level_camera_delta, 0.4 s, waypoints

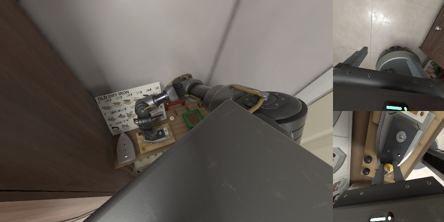R -113 752 318, 0 100 0, 81 0 -58, 23. L -277 1040 -444, 0 100 0, -32 0 95, 110. Base. Head -40 55. Camera 1610, 0 82 57, 100 0 0

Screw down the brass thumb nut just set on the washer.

R500500500500547500490 L500500500 B500500500
